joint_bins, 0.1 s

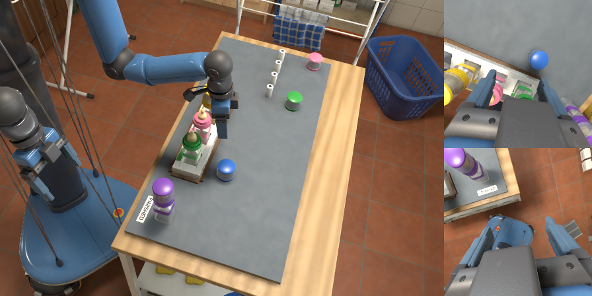R joints -29 -5 138 0 -114 0, 375 -54 1110, 28 16 -95, 48 -88 0, 94. L joints 29 3 115 -3 -110 17, 412 413 1029, 9 10 -99, 74 -68 0, 76. Torso joints 831. Base. Camera 985 -130 1950, -44 42 -80, 62 78 7

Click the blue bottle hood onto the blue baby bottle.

128 128 128 128 128 128 255 119 134 113 125 135 155 205 128 128 128 128
